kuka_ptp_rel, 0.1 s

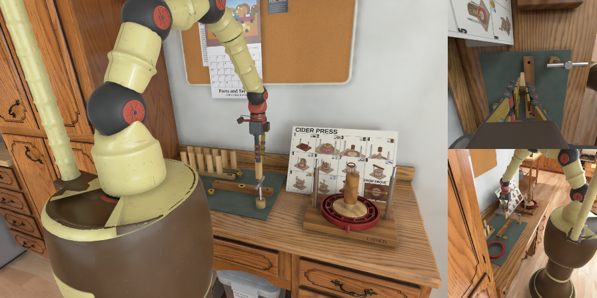R joints 5 35 35 77 2 33 76, 645 -44 175, 0 1 -100, -99 -14 0, 11. Torso joints 415. Base. Camera -343 -541 699, 76 52 -39, 53 -84 -9

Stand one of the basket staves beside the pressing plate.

PTP_REL {A1 2.15, A2 -0.01, A3 -0.15, A4 -0.11, A5 -0.01, A6 0.29, A7 -2.13}
GRIP(6.9)
